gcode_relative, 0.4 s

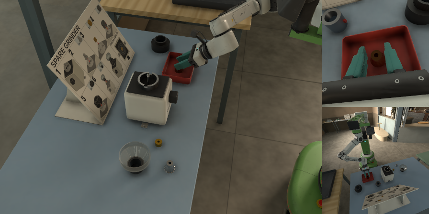R 844 119 45, 77 17 -62, 22 -98 0, 37. Camera 424 1096 981, 30 -58 -75, -89 -46 0

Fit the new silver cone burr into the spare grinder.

G91 G1 X-2.2 Y6.4 Z44.3 A0.0 B0.0 C2.0 S36.8
